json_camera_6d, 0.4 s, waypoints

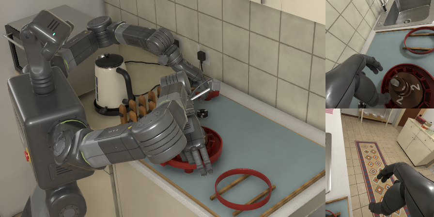R 117 145 1461, 34 79 51, 1 54 -84, 59, tips 15 10 125, 23 84 125, 6 83 126, -10 40 66, -22 39 59. L 96 -36 1830, 1 89 46, -99 -4 10, 56, tips 15 -11 125, 24 -82 126, 7 -82 125, -10 -40 66, -21 -39 59. Base. Camera 1186, -7 -84 -53
{"right": {"position": [0.117, 0.145, 1.461], "rotation": [0.939, -0.296, -0.176, 0.010, 0.536, -0.844], "gripper": 0.059, "thumb": [0.015, 0.010, 0.125], "index": [0.023, 0.084, 0.125], "middle": [0.006, 0.083, 0.126], "ring": [-0.010, 0.040, 0.066], "little": [-0.022, 0.039, 0.059]}, "left": {"position": [0.096, -0.036, 1.830], "rotation": [-0.111, 0.454, -0.884, -0.994, -0.042, 0.103], "gripper": 0.056, "thumb": [0.015, -0.011, 0.125], "index": [0.024, -0.082, 0.126], "middle": [0.007, -0.082, 0.125], "ring": [-0.010, -0.040, 0.066], "little": [-0.021, -0.039, 0.059]}, "base": [0.000, 0.000, 0.000]}

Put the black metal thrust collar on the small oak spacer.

{"right": {"position": [0.117, 0.145, 1.461], "rotation": [0.941, -0.290, -0.173, 0.009, 0.535, -0.845], "gripper": 0.058, "thumb": [0.015, 0.010, 0.125], "index": [0.024, 0.084, 0.125], "middle": [0.006, 0.083, 0.126], "ring": [-0.010, 0.041, 0.065], "little": [-0.021, 0.039, 0.059]}, "left": {"position": [0.139, -0.058, 1.965], "rotation": [-0.137, 0.424, -0.895, -0.990, -0.076, 0.115], "gripper": 0.056, "thumb": [0.015, -0.011, 0.125], "index": [0.024, -0.083, 0.126], "middle": [0.006, -0.082, 0.125], "ring": [-0.010, -0.040, 0.066], "little": [-0.022, -0.039, 0.059]}, "base": [0.000, 0.000, 0.000]}
